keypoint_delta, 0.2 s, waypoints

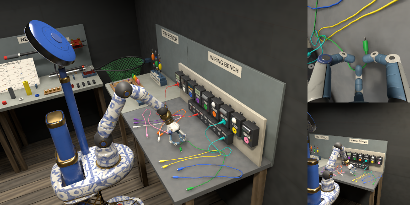R 72 1074 1365, 42 85 -33, -67 53 52, 21, tips 0 -18 132, 16 9 132, -16 10 132. Base. Camera 1930, -5 49 87, 99 10 0

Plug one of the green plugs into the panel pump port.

R499482500498502503504497498t500501501i500500500m500500500
